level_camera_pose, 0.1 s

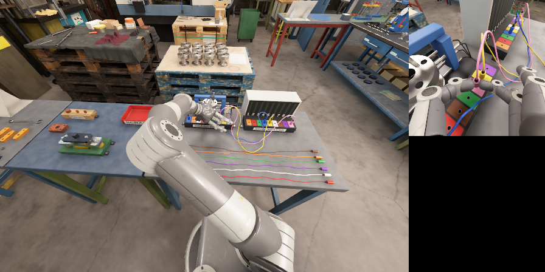R 92 596 639, 71 62 35, 44 0 -90, 7, tips 0 -17 158, 30 94 177, 0 13 161, -30 93 177. Base. Camera 677, 0 77 63, 100 0 0
R523649410571562535544500410007t500500500i500500500m500500500r500500500 B500500500

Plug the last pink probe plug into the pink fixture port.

R523650410571562535544500410000t500511493m500481488r500501499
